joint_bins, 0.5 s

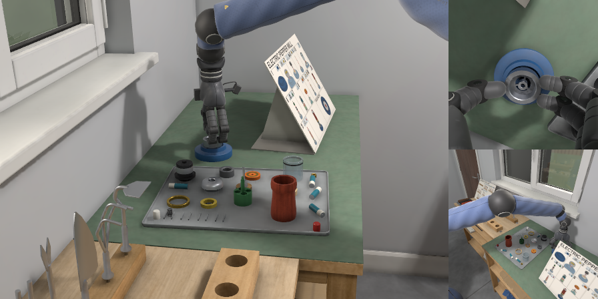R joints -3 115 -43 65 -55 40 -8, 349 -1131 51, 0 -3 -100, 23 97 -3, 45, tips 0 -36 160, 15 31 160, -15 31 160. Torso joints 504. Base. Camera 1051 274 647, -43 -82 -37, -88 48 -3

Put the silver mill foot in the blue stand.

128 125 128 128 129 126 129 51 128 128 128 128 128 128 128 128 128 128 128 128 128
